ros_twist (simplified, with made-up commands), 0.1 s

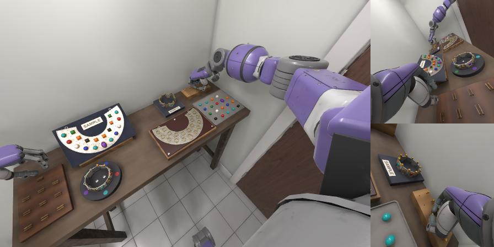R 619 -435 26, 7 -12 -99, 86 50 0, 1, tips 17 35 107, 18 58 108, 7 44 74, -10 40 66. L 538 245 74, 7 -19 -98, -31 93 -20, 16, tips 15 -31 124, 24 -61 125, 6 -62 125, -10 -40 66. Base. Head -34 52. Camera 149 -42 506, 51 -34 -79, -56 -83 0

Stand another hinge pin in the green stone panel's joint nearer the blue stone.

right_twist: {linear: {x: 0.000, y: 0.000, z: 0.000}, angular: {x: 0.00, y: 0.00, z: 0.00}}
right_gripper: {position: 0.000}
right_thumb: {thumb_x: 0.000, thumb_y: 0.000, thumb_z: 0.000}
right_index: {index_x: 0.006, index_y: -0.018, index_z: 0.001}
right_middle: {middle_x: 0.000, middle_y: 0.000, middle_z: 0.000}
right_ring: {ring_x: 0.000, ring_y: 0.000, ring_z: 0.000}
left_twist: {linear: {x: 0.000, y: 0.000, z: 0.000}, angular: {x: 0.00, y: 0.00, z: 0.00}}
left_gripper: {position: 0.016}
left_thumb: {thumb_x: 0.000, thumb_y: 0.000, thumb_z: 0.000}
left_index: {index_x: 0.000, index_y: 0.000, index_z: 0.000}
left_middle: {middle_x: 0.000, middle_y: 0.000, middle_z: 0.000}
left_ring: {ring_x: 0.000, ring_y: 0.000, ring_z: 0.000}
cmd_vel: {linear: {x: 0.000, y: 0.000}, angular: {z: 0.00}}
head: {pan: 0.00, tilt: 0.00}
